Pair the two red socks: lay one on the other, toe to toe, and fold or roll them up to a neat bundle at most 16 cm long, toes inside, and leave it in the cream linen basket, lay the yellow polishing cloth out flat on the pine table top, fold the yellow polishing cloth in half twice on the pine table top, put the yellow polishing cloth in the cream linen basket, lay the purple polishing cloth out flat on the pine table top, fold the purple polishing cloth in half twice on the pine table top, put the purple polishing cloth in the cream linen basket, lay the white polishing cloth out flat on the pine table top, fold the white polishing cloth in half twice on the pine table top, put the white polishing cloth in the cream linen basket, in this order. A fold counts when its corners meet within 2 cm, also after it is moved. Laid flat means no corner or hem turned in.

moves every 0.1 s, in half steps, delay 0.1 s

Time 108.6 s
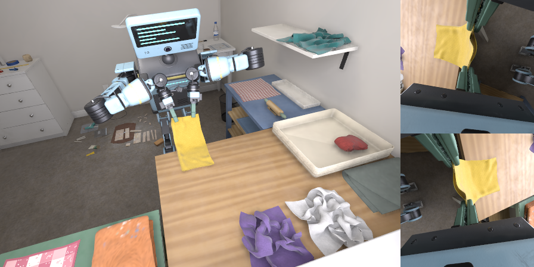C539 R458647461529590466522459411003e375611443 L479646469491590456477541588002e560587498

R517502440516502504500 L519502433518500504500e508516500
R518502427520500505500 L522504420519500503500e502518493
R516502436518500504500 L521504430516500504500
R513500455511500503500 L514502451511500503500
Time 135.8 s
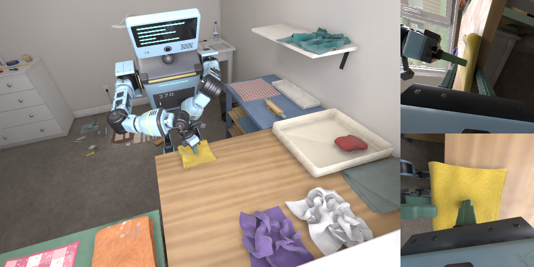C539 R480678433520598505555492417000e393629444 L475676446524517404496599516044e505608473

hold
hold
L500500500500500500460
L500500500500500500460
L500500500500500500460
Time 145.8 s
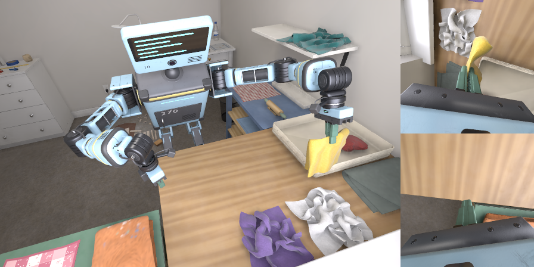C539 R450656367511599508556500417000e376616395 L605624380508594467477534591004e591594471

L528502503
L559502505498500501500
L588504505496498499500
L601508506
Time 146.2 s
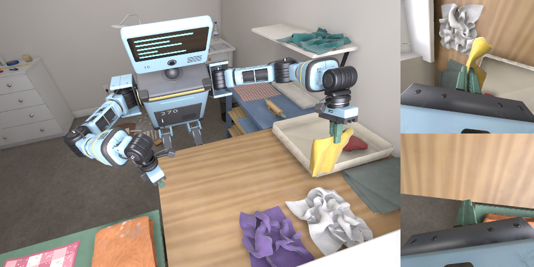C539 R450656367511599508556500417000e376616395 L611624380508594466477535591004e591595471

L591526507498500499500
L568544506498500499500
L534562520497500497500e523528531
L506572536495500497500e542536578
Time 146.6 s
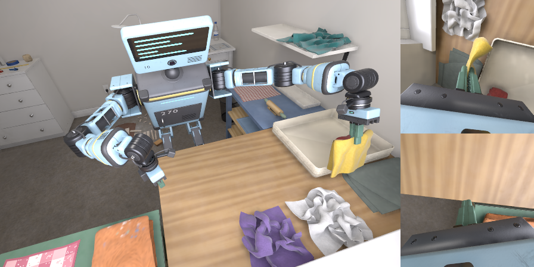C539 R450656367511599508556500417000e376616395 L630629381508593464477537590004e589598466

L489566553489500499500e548538607
L482556565487500497500e541536620
L479550570482500496500e531536624
L479548574481500497500e520536627
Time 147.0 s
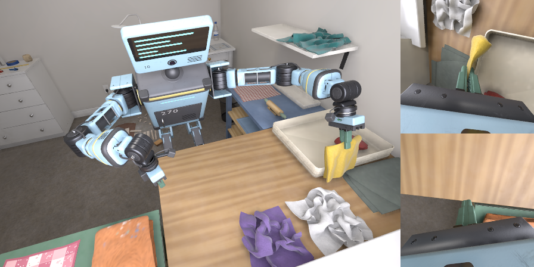C539 R450656367511599508556500417000e376616395 L630643392512590458478544587004e599605487

L477546577478502496500
L479542574480502495500
L479538570482500496500
L480538565487500497500
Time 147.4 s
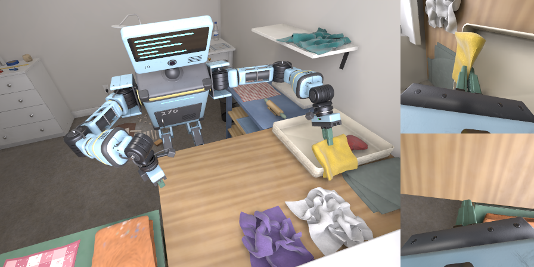C539 R450656367511599508556500417000e376616395 L625653408515582444480558579004e601613514

L481540561
L484544556
L487548553505502503500
L488548549509500504500
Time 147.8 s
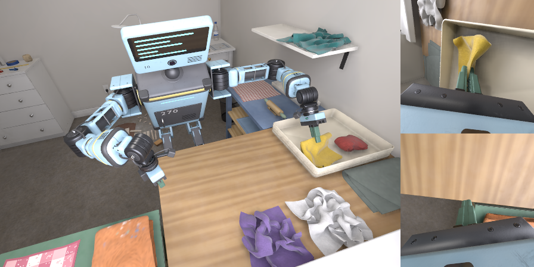C539 R450656367511599508556500417000e376616395 L622662421516578440481563576004e598616530

L489544542514500505500
L488540540516500504500
L491528529511500503500
Re500500500 Le497508505
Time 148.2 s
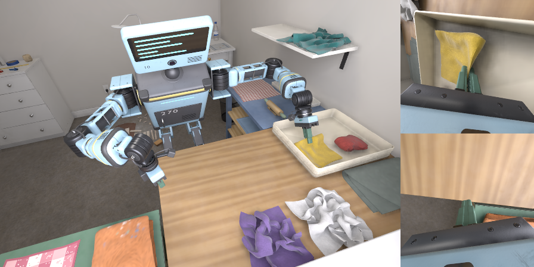C539 R450656367511599508556500417000e376616395 L619671431514583447479555581004e596616535

L501502504502500501500
hold
L500500500
L500500500500500500510
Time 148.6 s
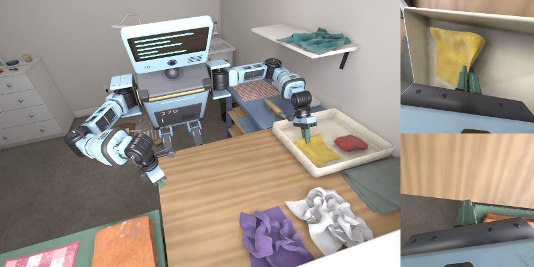C539 R450656367511599508556500417000e376616395 L619673433513585449479553582004e596617536

L500500500500500500508
L499500502500500500517
hold
L499502502499500498512
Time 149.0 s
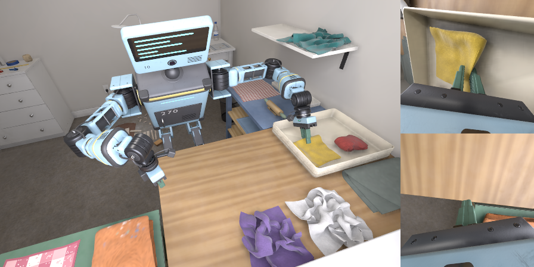C539 R450656367511599508556500417000e376616395 L619673433513585449479553582014e596617536

L498492509502500499500
R500500500500500500510 L496478522507500502505
R500500500500500500509 L494462516514500505500
R500500500500500500512 L496454499518500505504
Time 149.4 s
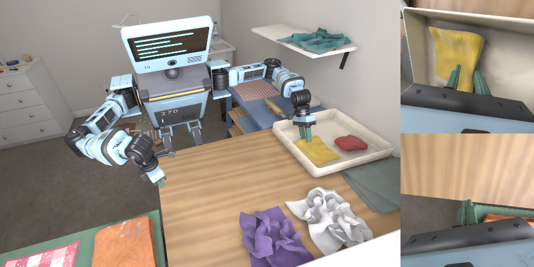C539 R450656367511599508556500417010e376616395 L618670436512587452478550584031e596617537

L500452469520500505500
R500500500500500500519 L505454441518500504505
R500500500 L508456423518500504500
R500500500500500500506 L510458423516500504500
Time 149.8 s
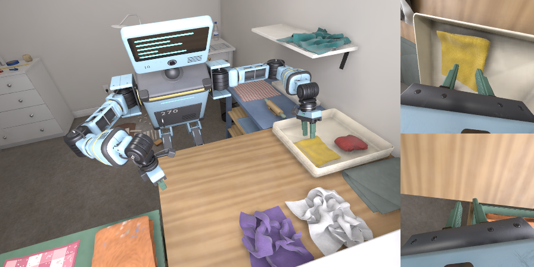C539 R450656367511599508556500417033e376616395 L618661430509592462477539589040e599615526

L506462432513500503500
L505472451511500501500
R500500500 L502482470506500500500
L501492489502500501503
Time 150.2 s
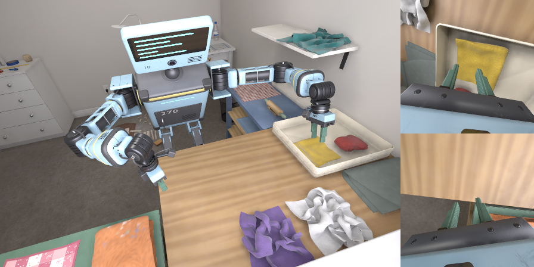C539 R450656367511599508556500417039e376616395 L619653416507596472477528593040e601611506

hold
hold
hold
hold
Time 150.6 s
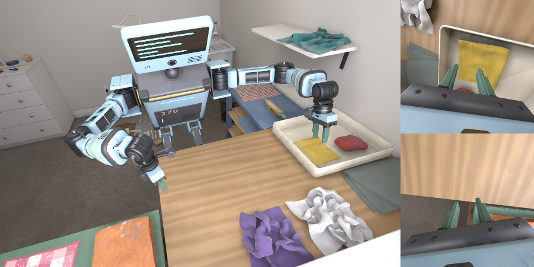C539 R450656367511599508556500417039e376616395 L620652414506596473476527593043e601611503

hold
hold
L501502502
R499498502
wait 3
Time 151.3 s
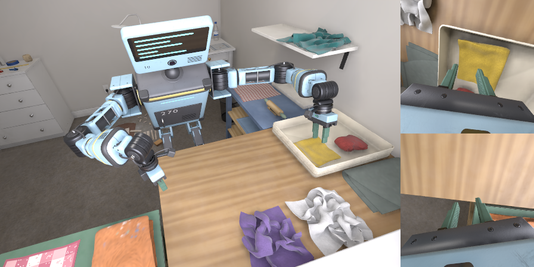C539 R450655368511599508556500417039e375616395 L620652415506596473476527593043e601611504

L482498488502494506500
Re500500500 L462498473505486511500e497488468
L445496459509480518500e495484450
L435494451510476522500e492486438
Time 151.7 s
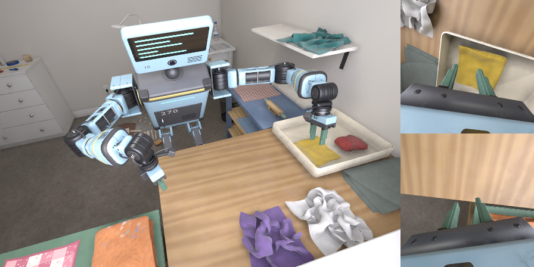C539 R450655367511599508556500417039e375616395 L613652410501597477466522592043e601609497

R502500499500502500500 L428496447511474524500e489490435
R505500497500504500500 L423496446511474524500e487492435
R512502492499510498500 L420496441509476525500e484492432
R522502490499516496500 L417498438506476521500e480496435
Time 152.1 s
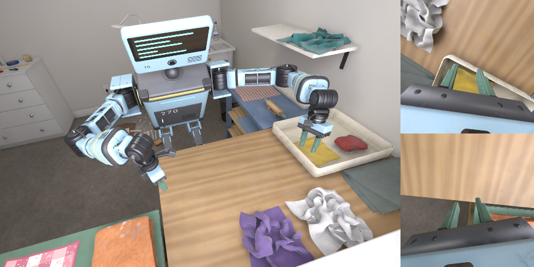C539 R451656367512599507554500416039e376616395 L598651400489598483449509585043e599607487

R533502485500526494500 L419502437504478515500e479496439
R542502480500532492500 L426504441501482510500e480496448
R546502477500536492500 L433504445498486507500
R546502477498536492500 L441506452497490503497
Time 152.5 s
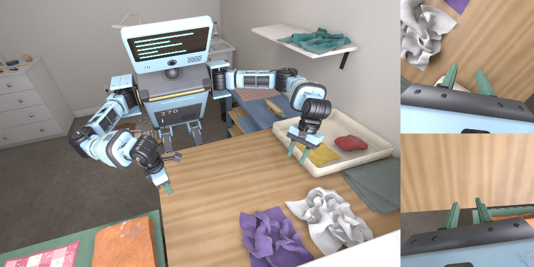C539 R459656363517598504536498407039e380617394 L581651386481597483436500577043e594606473

R544504478498536492500 L446508453499490502500
R543502476500536492500 L446508454499490502500
R545502475499536490500 L444506455496490501500
R546502477498536492500 L444506455496490501500e475494461
